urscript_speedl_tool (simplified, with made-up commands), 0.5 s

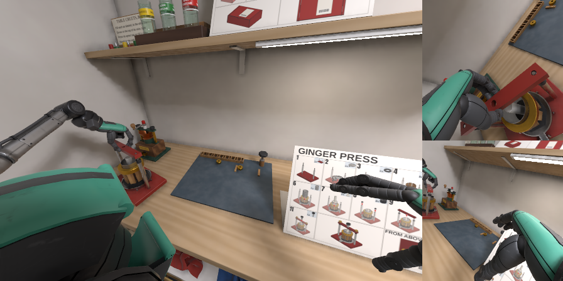R 244 255 146, -48 77 43, -12 -54 83, 96, tips 15 -12 123, 21 106 124, 4 106 125, -13 107 122, -28 104 102. L -402 304 530, -8 99 7, -59 1 -81, 24, tips 16 -27 124, 24 -66 125, 5 -66 125, -10 -43 56, -22 -42 51. Base. Head 46 26. Camera 527, -3 48 88, 100 5 0

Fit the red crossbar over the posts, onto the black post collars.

right: speedl(in_tool([0.000, 0.000, 0.000, 0.00, 0.00, 0.00]), a=5)
right: rq_move(0)
right: set_thumb([0.000, 0.000, 0.000])
right: set_index([0.000, 0.000, 0.000])
right: set_middle([0.000, 0.000, 0.000])
right: set_ring([0.000, 0.000, 0.000])
right: set_little([0.000, 0.000, 0.000])
left: speedl(in_tool([0.004, 0.000, 0.033, -0.01, 0.03, 0.00]), a=5)
left: rq_move(231)
left: set_thumb([-0.001, 0.007, 0.004])
left: set_index([0.000, -0.003, 0.001])
left: set_middle([-0.001, -0.006, 0.003])
left: set_ring([0.000, 0.000, 0.000])
left: set_little([0.000, 0.000, 0.000])
set_base([0.000, 0.000, 0.000])
set_head([0.00, 0.00])
